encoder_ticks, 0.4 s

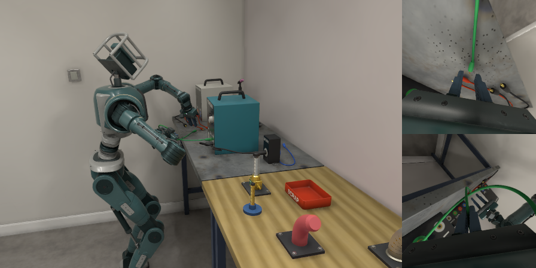R joints 55 45 -99 143 -19 -46 102, 313 31 947, 53 80 -28, -65 60 47, 5. L joints 104 49 -111 117 70 -84 109, 465 245 938, 32 26 -91, -62 79 1, 26. Torso joints 379. Base. Camera 93 -1645 1487, 21 93 -30, 97 -23 -3
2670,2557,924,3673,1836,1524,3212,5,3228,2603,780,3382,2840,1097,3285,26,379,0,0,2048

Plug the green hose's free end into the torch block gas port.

2670,2557,924,3673,1836,1524,3212,0,3226,2609,782,3386,2844,1094,3299,26,379,0,0,2048
